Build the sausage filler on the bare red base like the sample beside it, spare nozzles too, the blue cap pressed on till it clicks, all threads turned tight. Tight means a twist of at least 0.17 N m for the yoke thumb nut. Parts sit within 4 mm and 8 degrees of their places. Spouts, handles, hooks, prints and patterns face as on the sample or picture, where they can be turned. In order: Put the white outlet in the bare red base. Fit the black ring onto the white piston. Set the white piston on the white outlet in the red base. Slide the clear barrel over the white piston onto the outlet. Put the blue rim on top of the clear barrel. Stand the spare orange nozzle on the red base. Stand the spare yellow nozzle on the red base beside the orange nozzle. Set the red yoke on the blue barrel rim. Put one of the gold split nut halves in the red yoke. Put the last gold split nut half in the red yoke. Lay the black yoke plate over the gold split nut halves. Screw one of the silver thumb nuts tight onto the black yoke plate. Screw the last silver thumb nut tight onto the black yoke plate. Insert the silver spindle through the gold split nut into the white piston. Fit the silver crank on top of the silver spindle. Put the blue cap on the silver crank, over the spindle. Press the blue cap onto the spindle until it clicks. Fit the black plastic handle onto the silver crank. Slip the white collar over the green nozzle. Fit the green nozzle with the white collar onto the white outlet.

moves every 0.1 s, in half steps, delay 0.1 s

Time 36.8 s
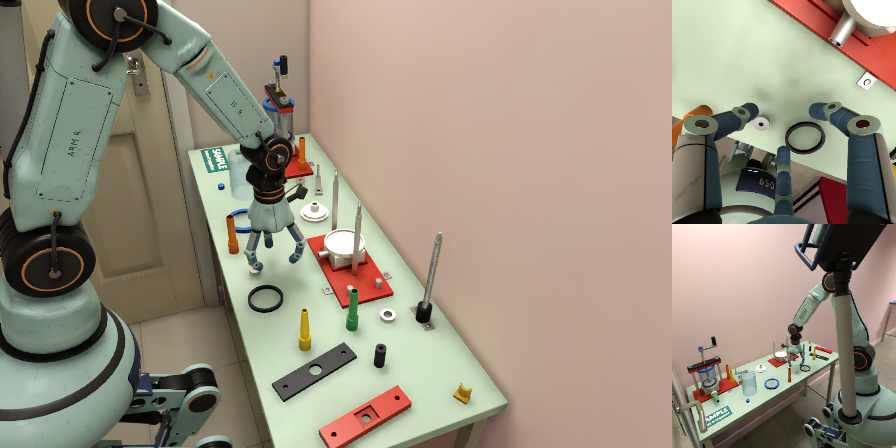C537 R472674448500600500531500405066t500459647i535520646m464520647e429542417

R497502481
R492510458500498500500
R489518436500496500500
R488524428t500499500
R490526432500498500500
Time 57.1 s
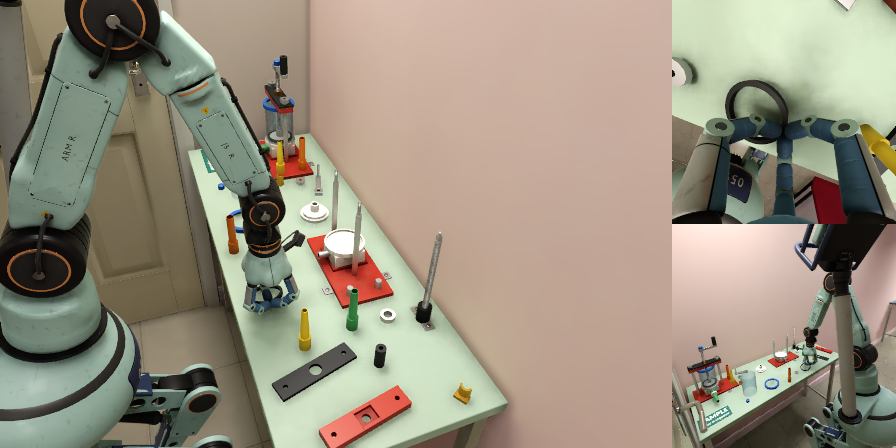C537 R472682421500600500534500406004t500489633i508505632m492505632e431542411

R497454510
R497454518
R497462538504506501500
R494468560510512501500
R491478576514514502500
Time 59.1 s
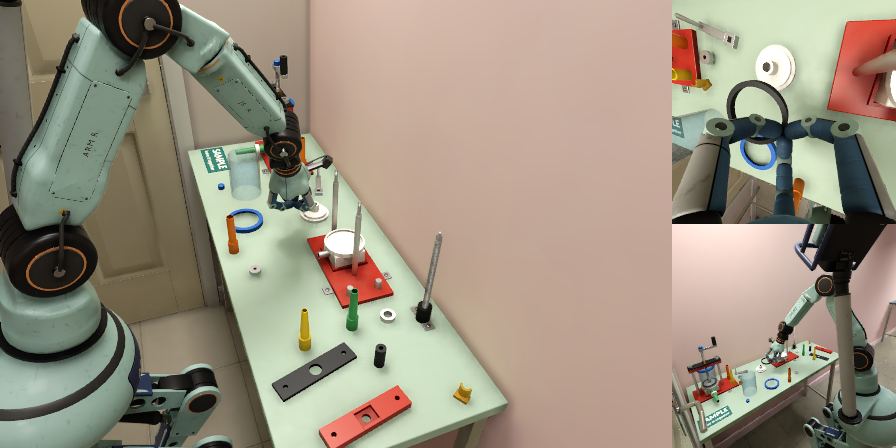C537 R484669490507591541487541410004t500489633i508505632m492505632e436549426

R536508533510508499500
R522504519506506499500t500504497m499497499
R511500510
R502500502502502500500
R500500500
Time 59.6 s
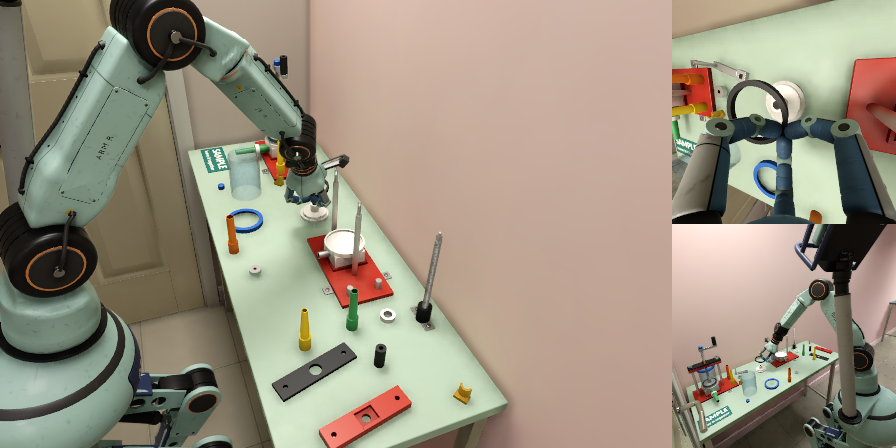C537 R491670496510589545482546413004t500488633i508505632m492505632e440552428

hold
R500500500
R500506500498500500500
R500514500496500499500
R500526500494500501500
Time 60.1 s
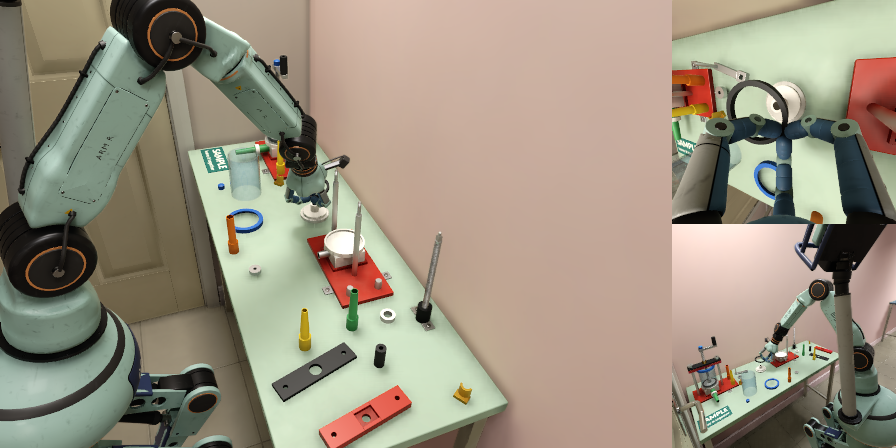C537 R491671496510589545481546413004t500488633i508505632m492505632e440552429

R500538498492500501500
R500544498490500501500
R500542498490500503500
R500530498492500501500
R500520500494500501500
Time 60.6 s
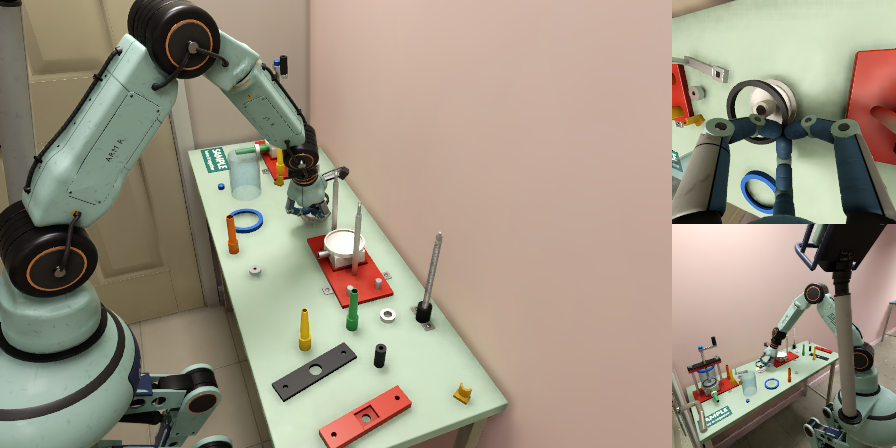C537 R491682496508592537481538410004t500488633i508505632m492505632e445558434

R498508500
hold
hold
hold
R502502500
R502504502
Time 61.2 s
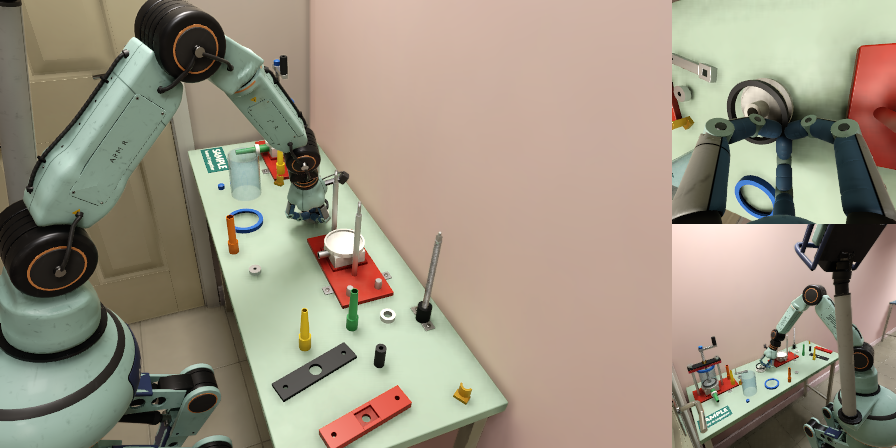C537 R491683495508593536481537409004t500488633i508505632m492505632e445558434

R500506502
R500508502
R500510502
R500500500
hold
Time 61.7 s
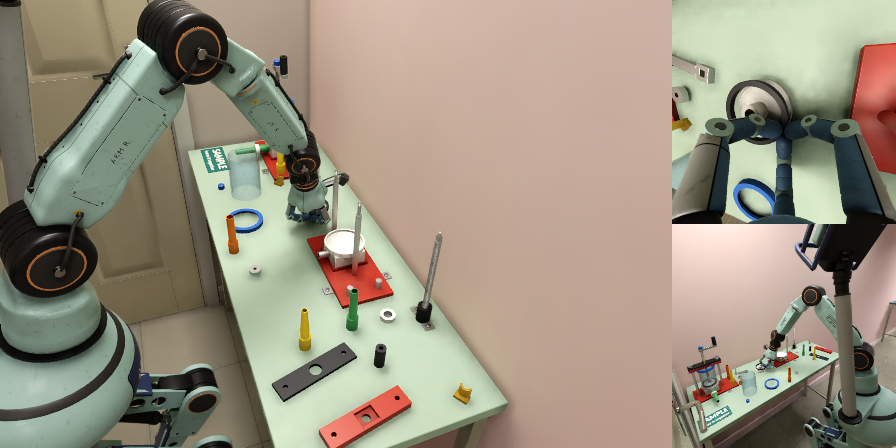C537 R491684496508593536481537409004t500488632i508505632m492505632e446559435

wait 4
Ri499496498
Rt500502499i499498499m500499500
Rt500499500i501500500m499500500
Rt500497500i502501500m498501500
Rt500495500i504502500m496502500
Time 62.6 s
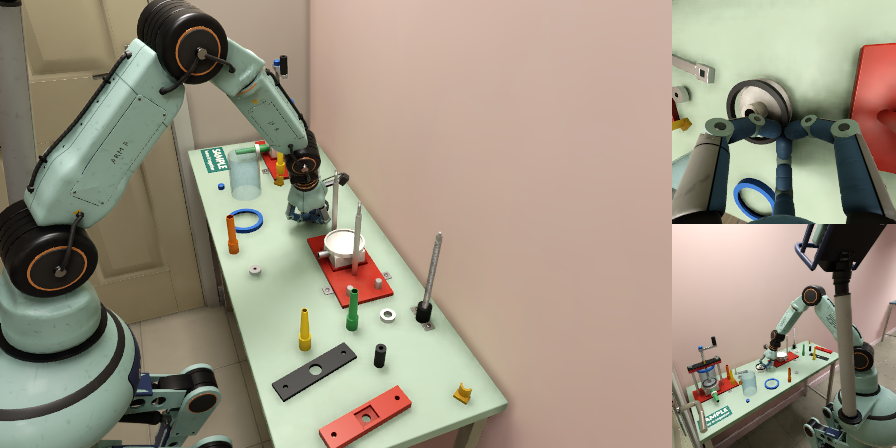C537 R491684496508593536481537409006t500487633i508505632m491505632e446559435

hold
hold
hold
R500500498
hold
R500500498t500501500i502501500m499501500
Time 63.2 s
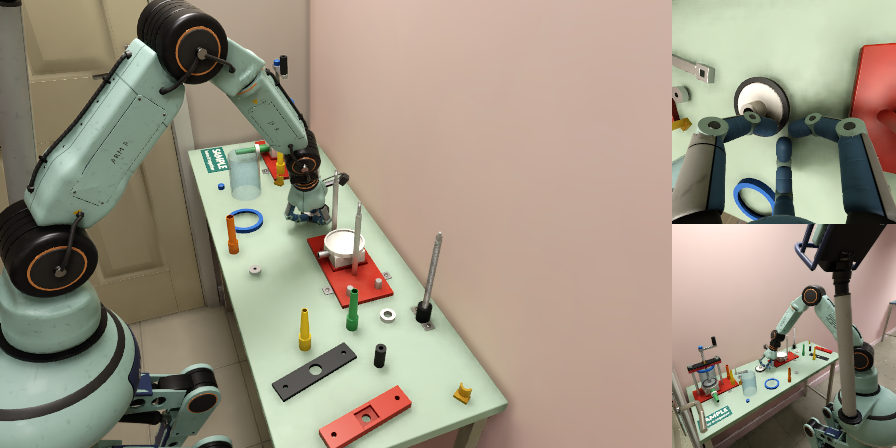C537 R491684496508593536481537409013t500483632i512507632m488507632e446559435

hold
hold
hold
R498496498
R498490498
R500480500
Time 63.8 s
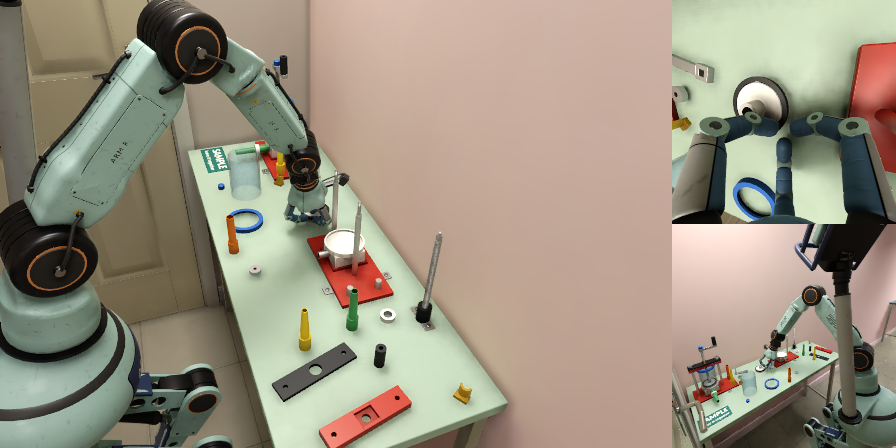C537 R491684495508593536481537409015t500484632i513508632m487508632e445558434

R500474502
R501470504496498499500
R503470510490492501500
R503476519482484501500
R505484525473480502500
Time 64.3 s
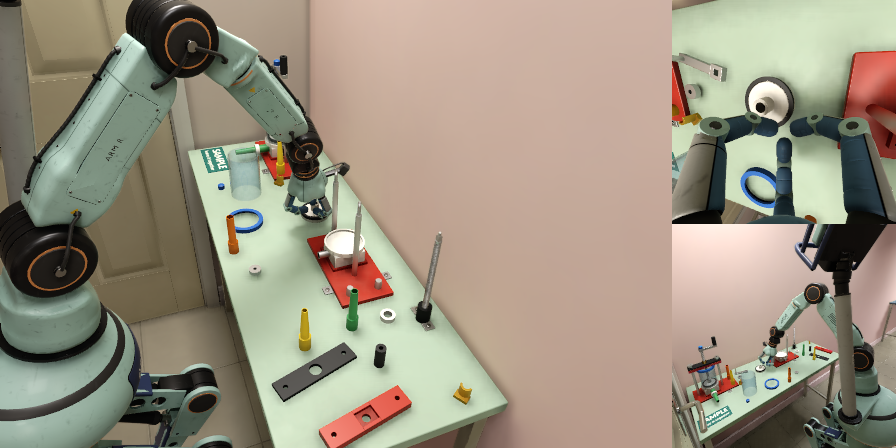C537 R491677497506595531484532407015t500484632i513508632m487508632e443557434

R506490527469478502500
R508490527469478502500
R507490525471480502500
R505492521476484501500
R502496516484488500500
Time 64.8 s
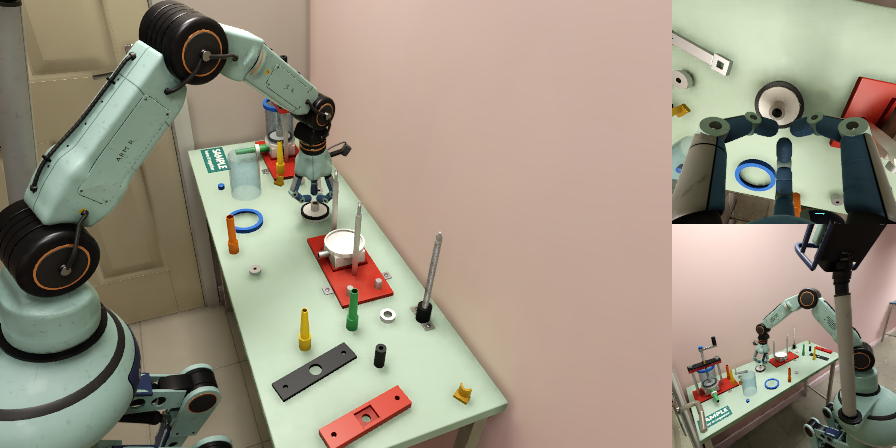C537 R493674503501600506503506400015t500484632i513508632m487508632e445564444

R501498510490492501500
R501498504
hold
hold
Rt500499501i501500501m499500501
Rt500492507i507504507m493504507
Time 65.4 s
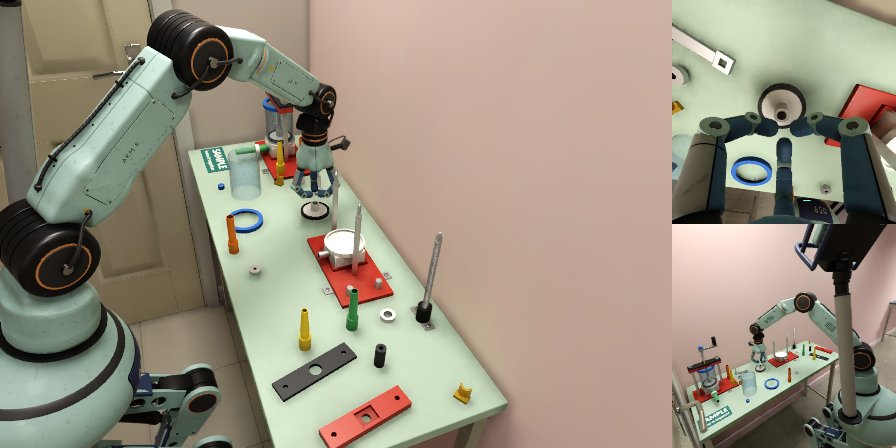C537 R493673504501600499508499400015t500484632i514508632m487508632e445566447

Rt500476514i525514516m475514516
Rt500452516i543525516m457525516
Rt500446508i545526508m455526508
Rt500460501i537521499m463521500
Rt500477496
